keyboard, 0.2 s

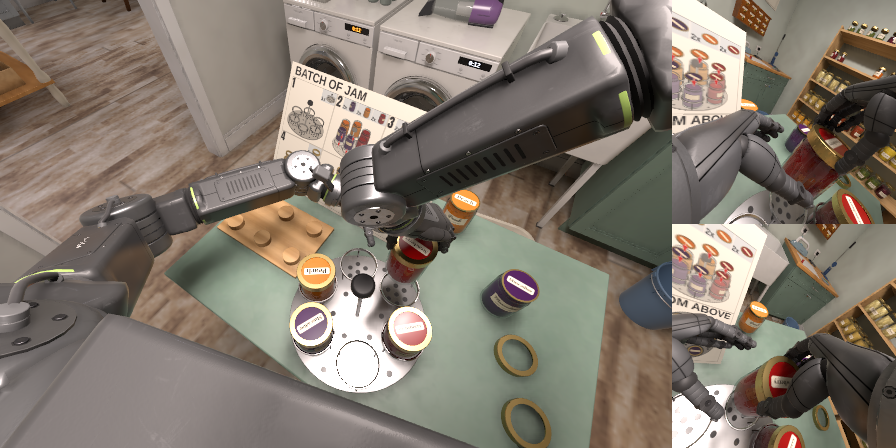R 127 404 246, 0 100 0, 95 0 30, 63, tips 17 3 105, 16 78 105, 3 80 106, -12 77 103, -23 75 92. L 104 440 291, 47 34 -81, -86 0 -50, 81, tips 13 9 104, 18 -88 104, 3 -89 106, -11 -90 102, -23 -85 87. Base. Camera 601, 0 82 57, 100 0 0

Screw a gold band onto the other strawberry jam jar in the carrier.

R> d2 f12 s8 q11 x15 thumb -2 1 0 middle 1 0 0 ring 1 1 0 L> a21 r10 w28 q1 thumb 0 1 -1
